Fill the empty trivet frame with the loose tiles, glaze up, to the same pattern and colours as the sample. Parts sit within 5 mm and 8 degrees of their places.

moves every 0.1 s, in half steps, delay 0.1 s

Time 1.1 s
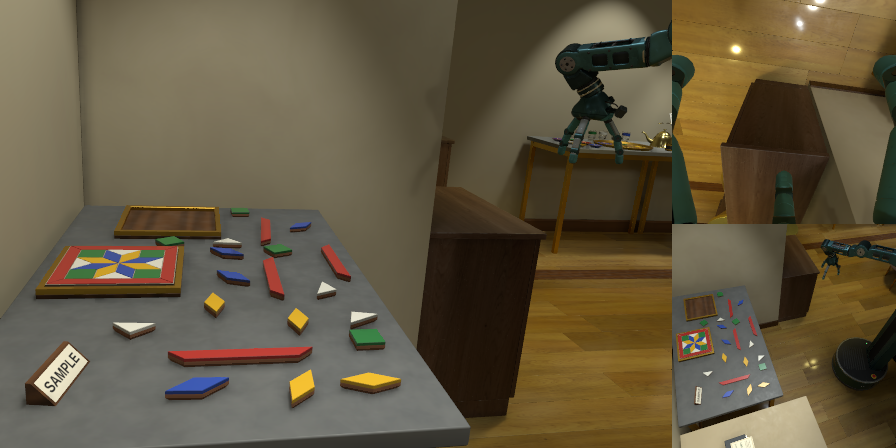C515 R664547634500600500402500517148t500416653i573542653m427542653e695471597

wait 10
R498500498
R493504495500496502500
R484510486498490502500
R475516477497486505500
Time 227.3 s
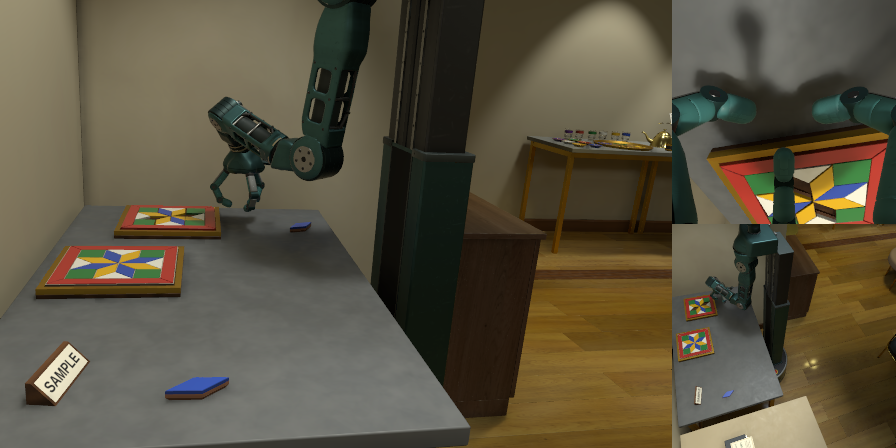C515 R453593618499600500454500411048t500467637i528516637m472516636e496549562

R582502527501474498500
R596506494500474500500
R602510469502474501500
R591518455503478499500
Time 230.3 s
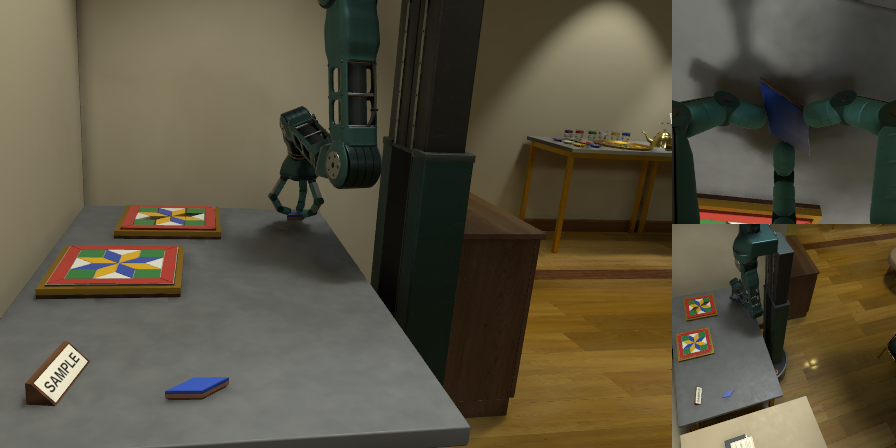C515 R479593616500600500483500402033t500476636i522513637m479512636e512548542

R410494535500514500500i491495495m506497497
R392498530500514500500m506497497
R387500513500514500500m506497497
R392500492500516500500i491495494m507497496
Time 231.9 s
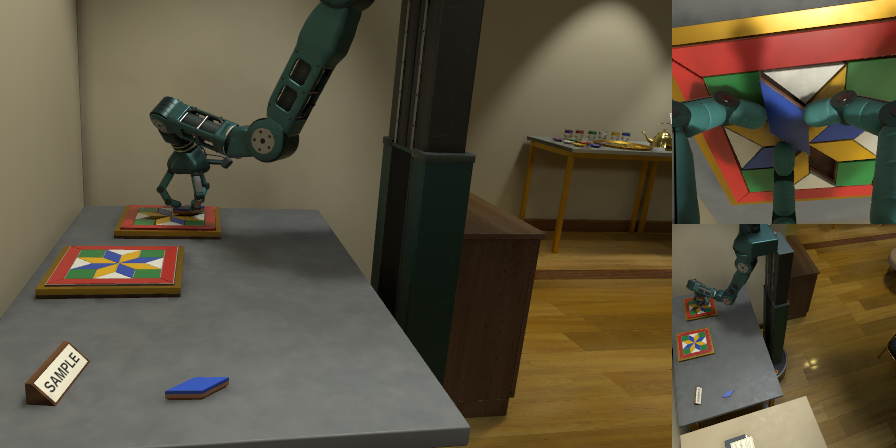C515 R418594610500600500458500409033t500476636i522513637m479512636e471542569

Ri489494493m509497495
R500502500500498500500i489494493m509497495
R498504499500496500500i489494493m509498495
R498508499i489494493m509498495
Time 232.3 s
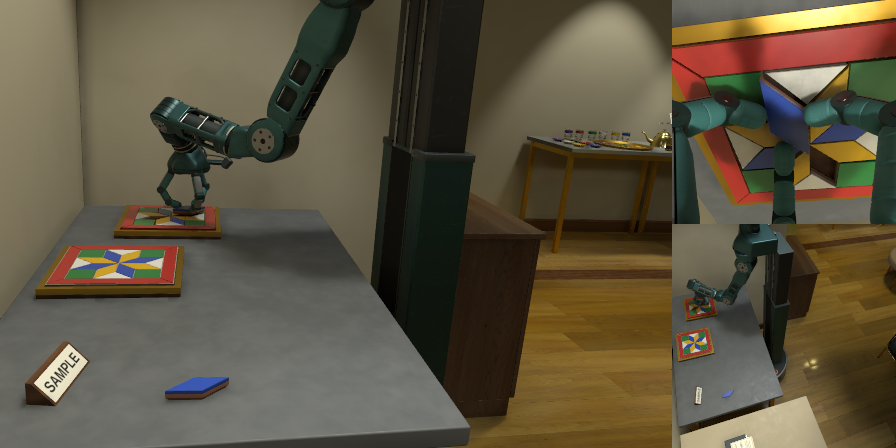C515 R418595610500600500459500409033t500476636i522513637m479512636e471542569

R500510500i489494493m509498495
R500510500i489494493m509498495
R498510499500502500500i489494493m509498495
R499508497i489494493m509498495
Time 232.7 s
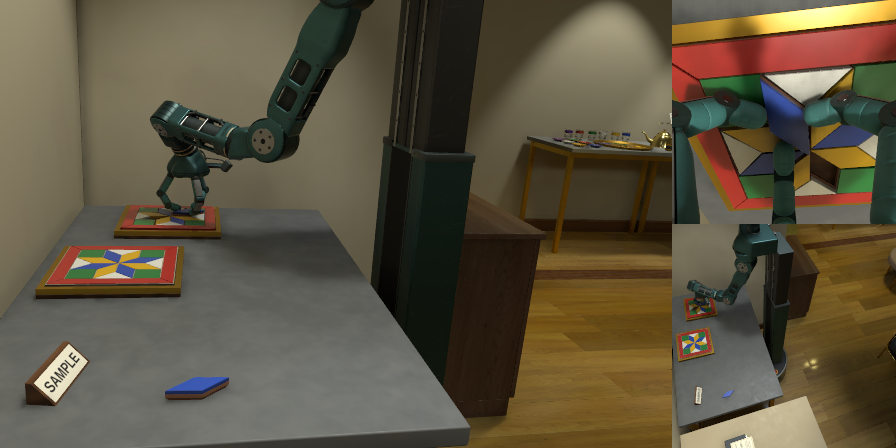C515 R417597610500600500459500409033t500476636i522513637m479512636e471542569

R499506497i489494493m509498495
Ri489494493m509498496
Ri489494493m509498496
Rt500503499i489494493m509498495
Ri489494493m509498495
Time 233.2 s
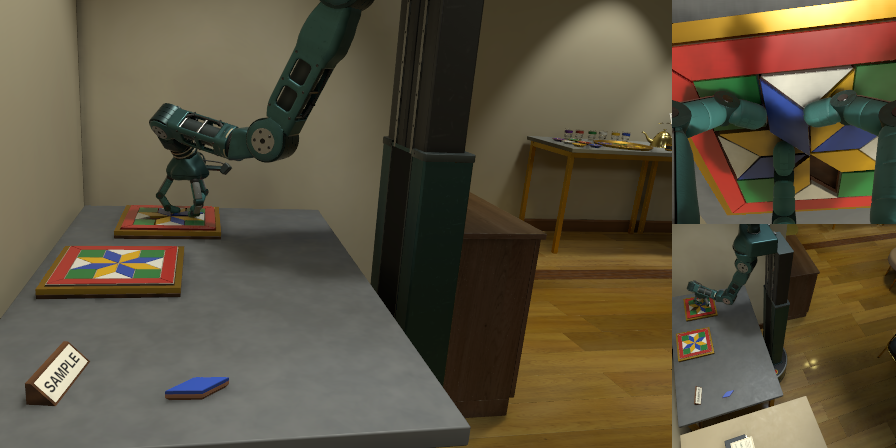C515 R417598610500600500459500409033t500476636i522513637m479512636e471542569

Rt500502499i491496495m507499497
R501500503t500501499i497498498m502500499
R501500503502502501500t500499500i501500500m499500500
Rt500498500i501501500m499501500
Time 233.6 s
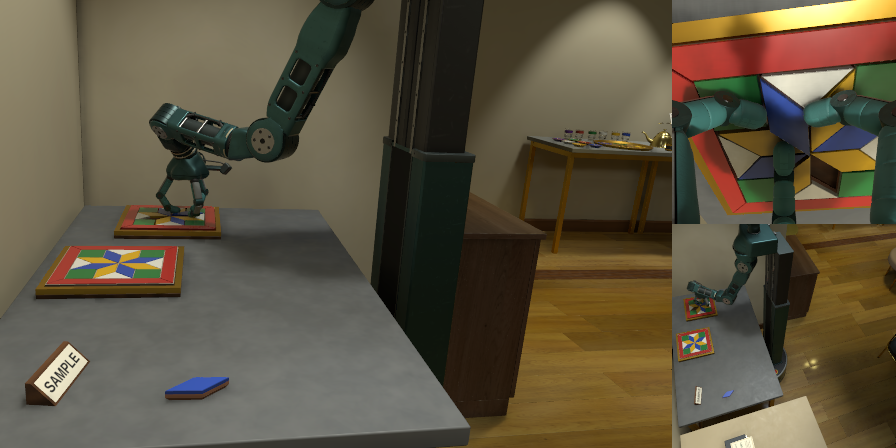C515 R417598610500600500458500409033t500476636i523513637m479512636e471542569

Rt500497500i502501500m498501500
Rt500497500i503502500m497502500
Rt500496500i504503500m495503500
Rt500496500
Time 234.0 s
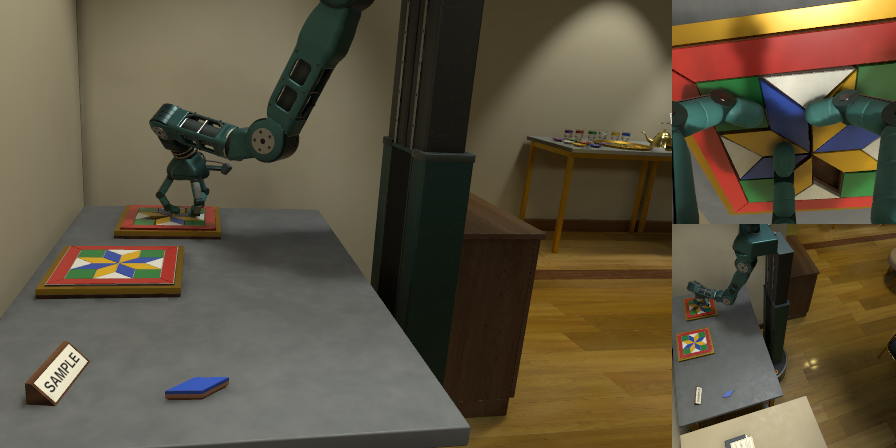C515 R417598610500600501458501409040t500472636i525515637m476514636e471542569

hold
hold
hold
R500486500t500498501i502501501m499501501
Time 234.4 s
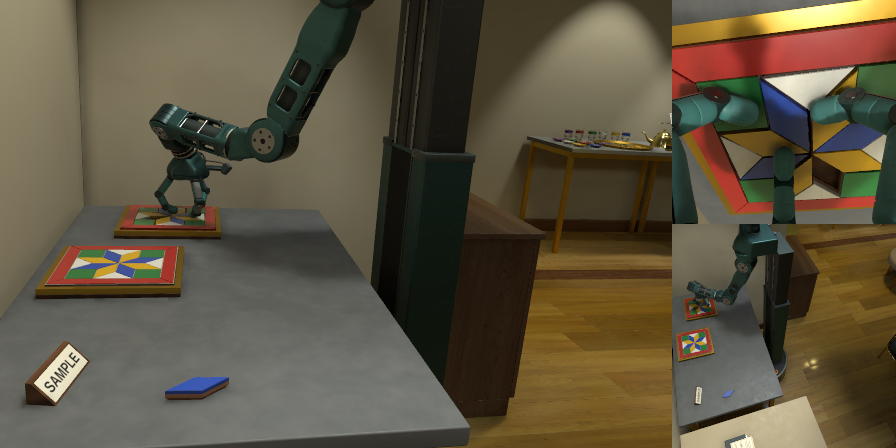C515 R417598610500600501458500409045t500469636i527516637m473516636e471542569

R501472498
R502474486498494499500i501501500
R505486470498486499500
R510492442500474500500
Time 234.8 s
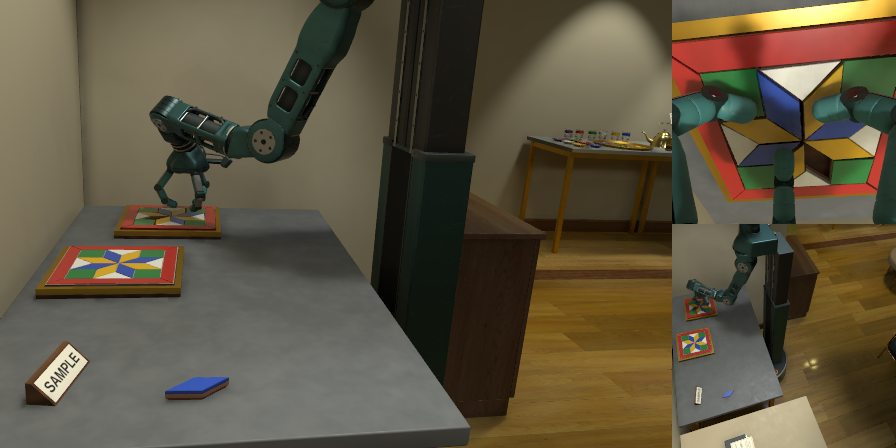C515 R418593607500600500462500407048t500467637i529516637m472516637e473543568

R511494416500460500500
R512498399500448500500
R509500390500440500500
R507500389500436500500
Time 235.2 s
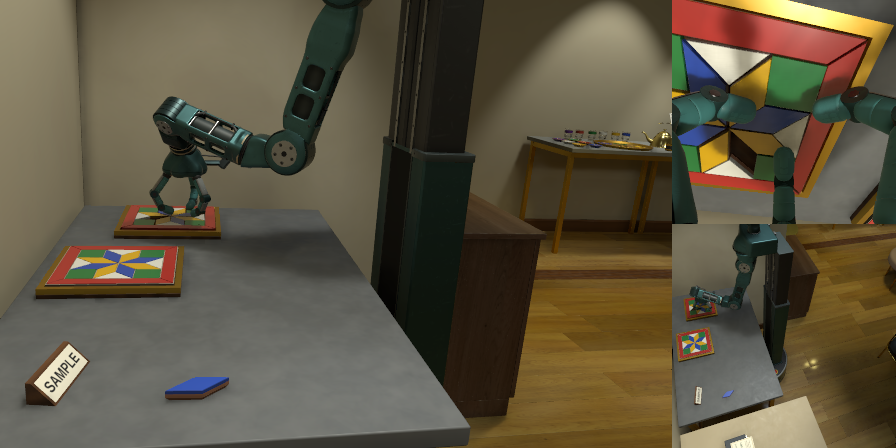C515 R420593586500600501499501400048t500467637i529517637m472516637e484547559

R505500390498436499500
R500502393498436499500
R496502392498436499500
R490500390497438501500
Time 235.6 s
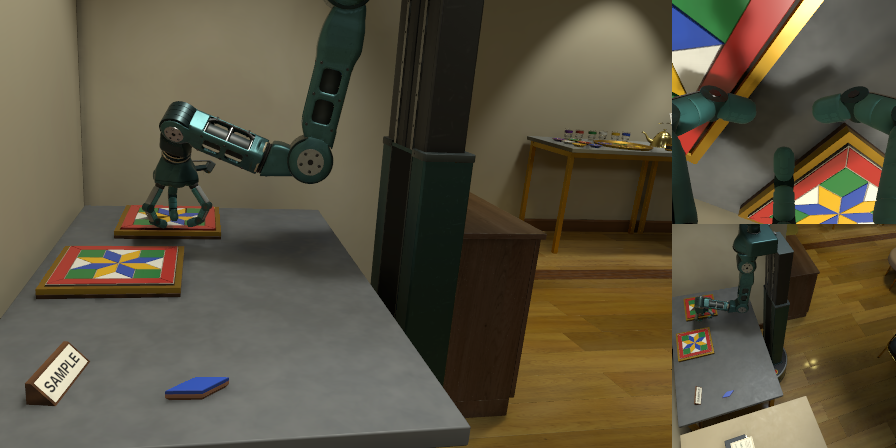C515 R421593562500600501547501412048t500467637i529517637m472516637e492549555

R489500386497438501500
R496500386498436499500
R504500384498436499500
R513500383498436499500
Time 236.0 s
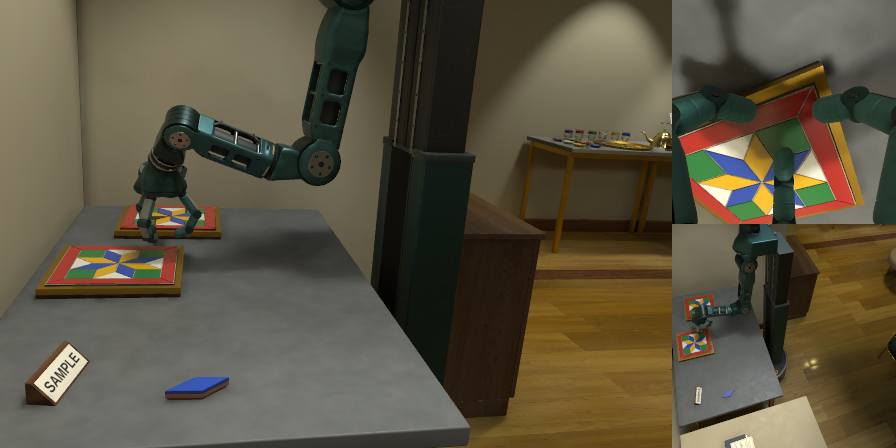C515 R420593537500600501583501444048t500467637i529517637m472516637e494549552

R522500381498436499500
R530500382498438499500
R535500381498440499500
R535502381496440499500
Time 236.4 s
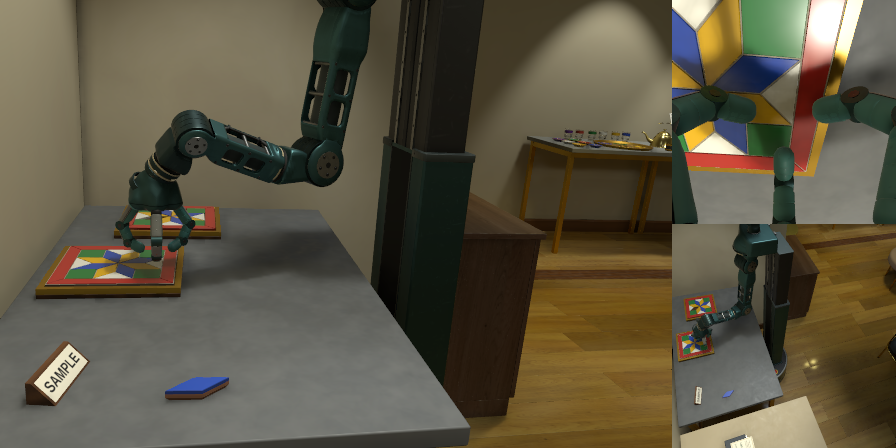C515 R427593511500600502599500488048t500467637i529517637m472516637e494549549

R535502381496444499500
R537500380498446499500
R541500381498448499500
R542500383498452499500
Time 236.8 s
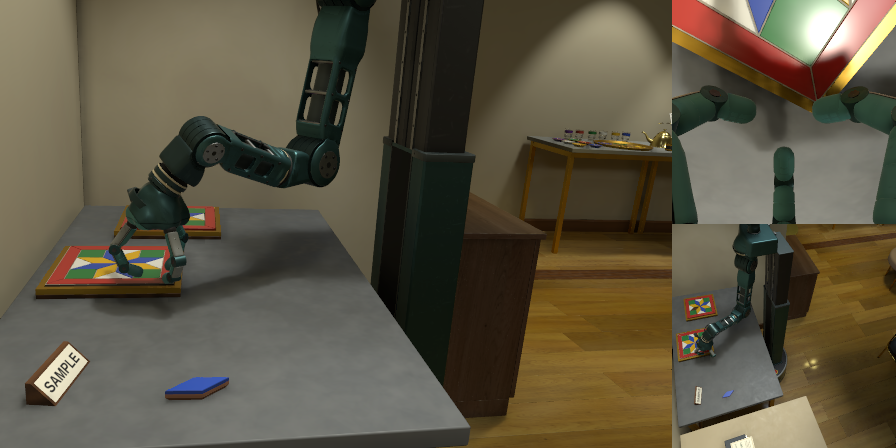C515 R435593485500600501595500530048t500467637i529517637m472516637e492548541

R544500384498454499500
R548498385498456499500
R550498386499458497500
R552500386499460497500
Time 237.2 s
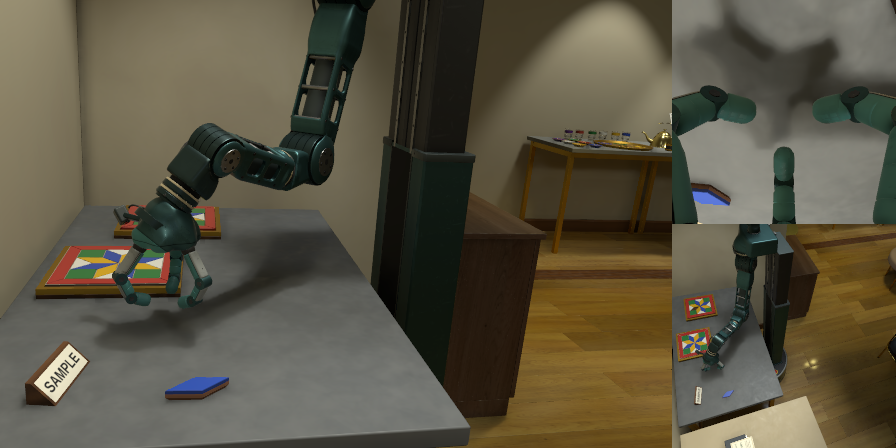C515 R447593456500600501577499563048t500467637i529517637m472516637e489544528

R551500388498462499500
R551504388498466499500
R553512391498468499500
R549518402498472499500
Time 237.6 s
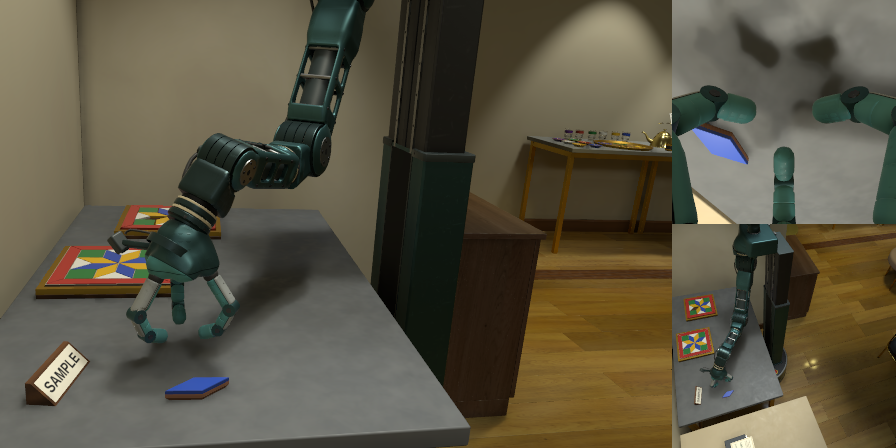C515 R458594435500600501560499580048t500467637i529517637m472516637e489536511

R541522414498478499500
R529520440498486499500
R517514465498492499500
R505508485
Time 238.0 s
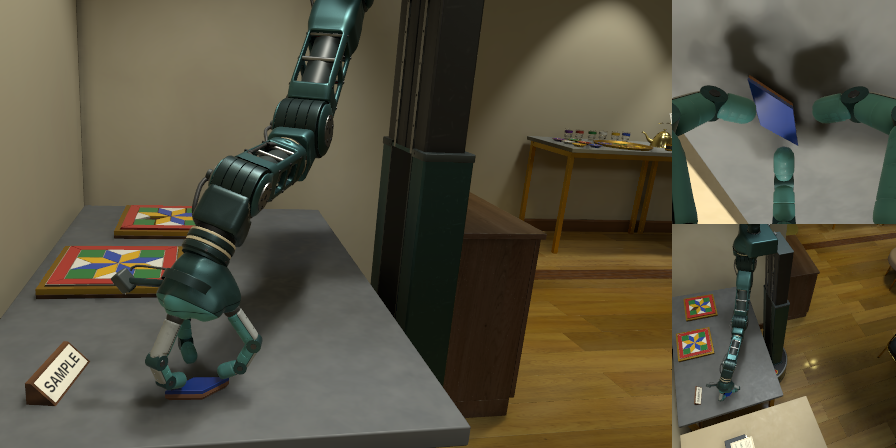C515 R465598421500600501550499587048t500467637i529517637m472516637e489526498

hold
R499500502498500499500
hold
hold
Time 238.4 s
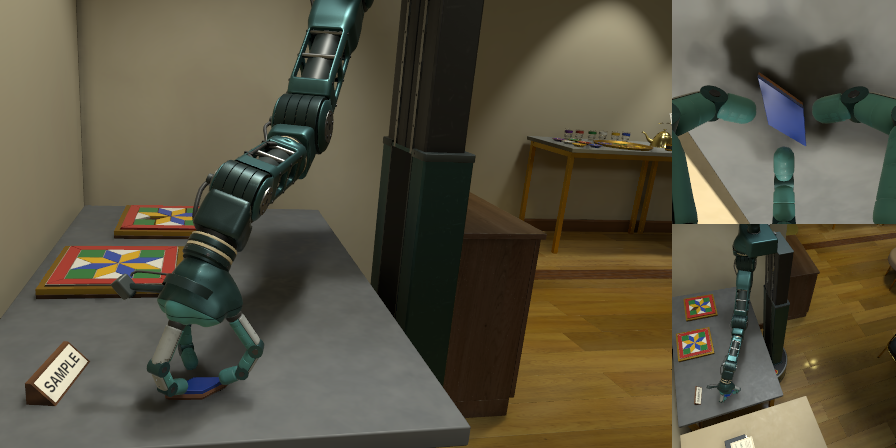C515 R465599421500600500550500587048t500467637i529517637m472516637e489526498

R498504499
R496510499
R498512499
R500512500
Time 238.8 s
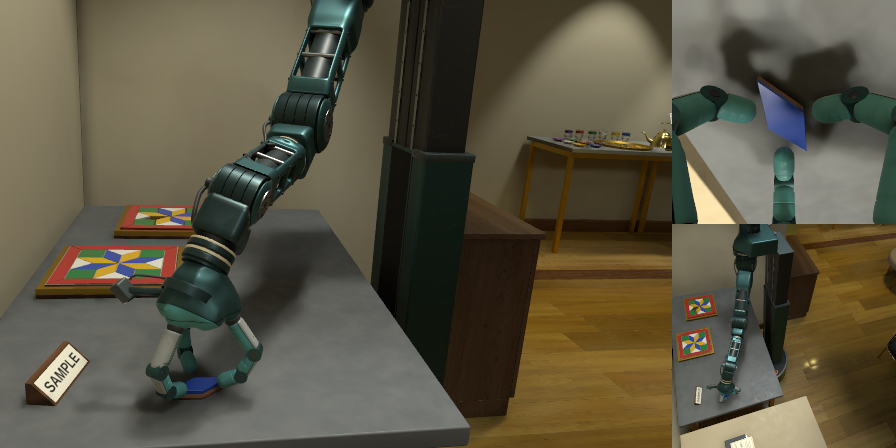C515 R465600420500600500550500587048t500467637i529517637m472516637e489525497

R500508500
hold
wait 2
Rt500505499i495497499m504498499
Rt500511499i490494499m509495499
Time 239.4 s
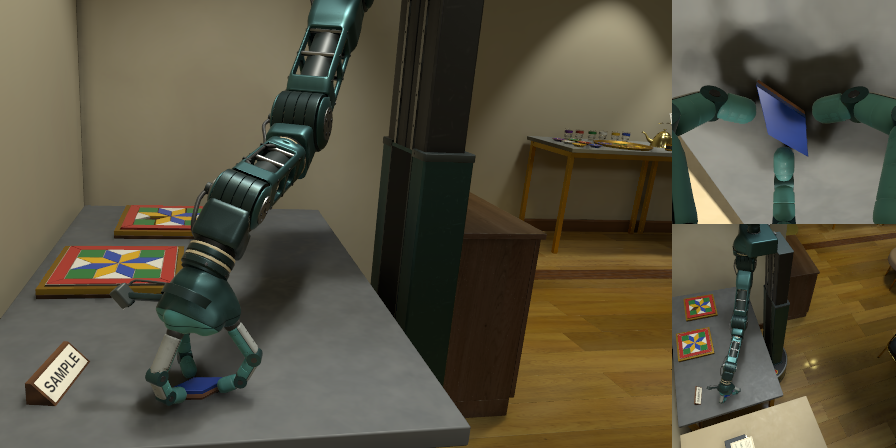C515 R465601420500600500550500587043t500470636i526515637m474515637e489524497

Rt500501499i497498499m502499499
Rt500501500i499500500m501499500
Rt500501500i498499499m502499499
Rt500505499i494497498m506496498
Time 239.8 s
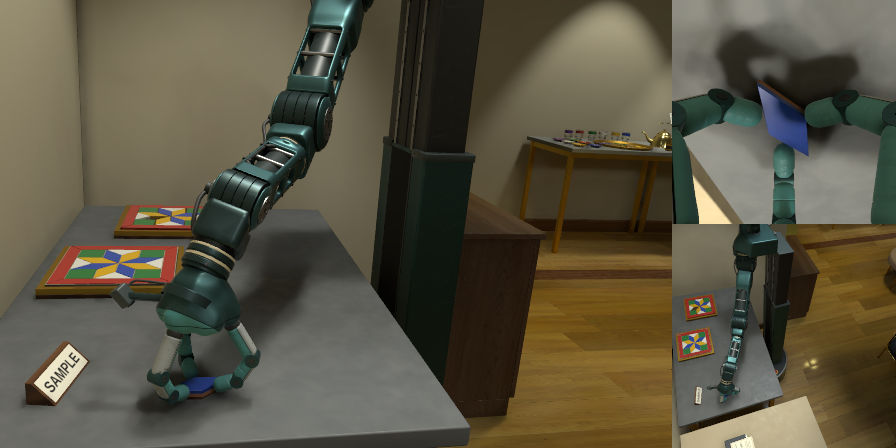C515 R465601420500600500550500587037t500473636i523513636m477513636e489524497

Rt500507498i491495496m509495496
Rt500506497i491495495m509495495
hold
hold
R500496500
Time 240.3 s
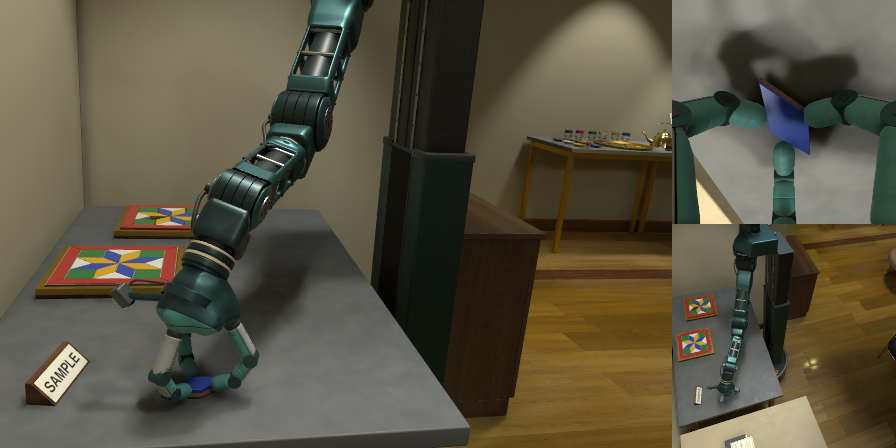C515 R465601420500600500550500587033t500476636i523513636m479512636e489524497

R500488500
R500478500
R499472502m507497496
R493470510500504500500m506497496
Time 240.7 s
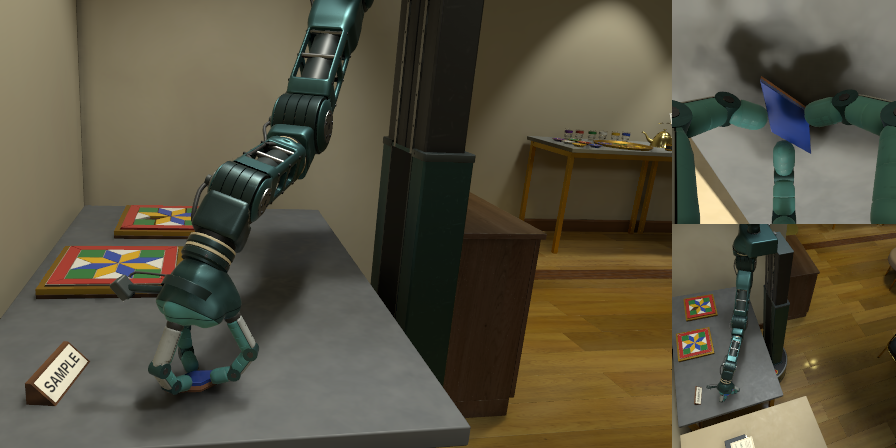C515 R465597421500600500550500587032t500477635i523513637m480512635e489526499

R484472524500508500500
R469478547500516500500m507497497
R454488567500522500500m506498497
R444494585500530500500m507498497
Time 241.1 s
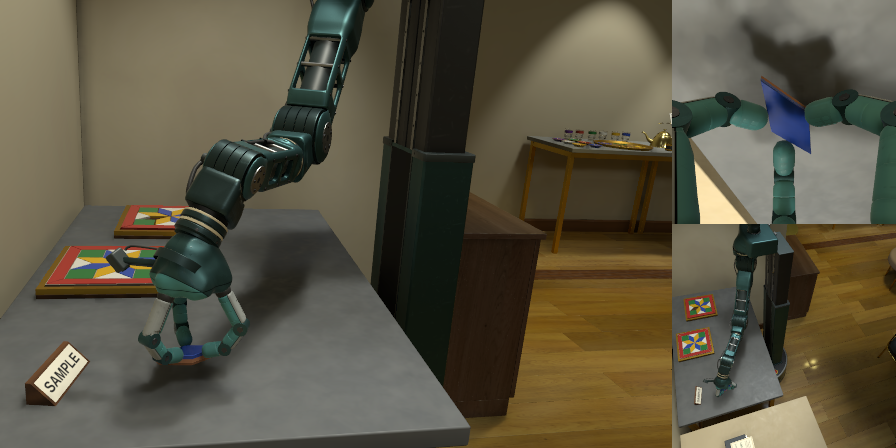C515 R458593430500600500559501581032t500477635i523513637m480512635e488533508

R436498598500536500500m507498497
R435500601502538501500m507498497
R437500602503540499500i489494493m507498496
R440500601502542501500m507498496
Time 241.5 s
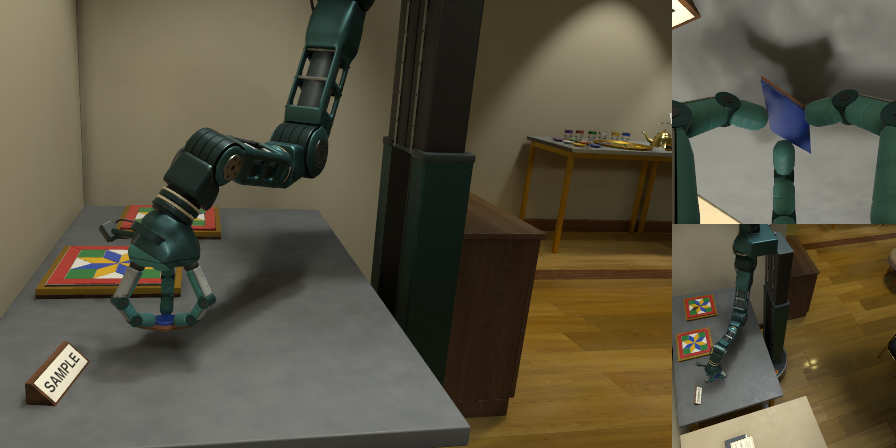C515 R442592455500600499582500557032t500477635i523513637m480512636e487541522

R441502603502544501500t500503499m507498497
R444500606500546500500m507499497
R446500607500548500500m507499497
R448500605502548501500m507499497
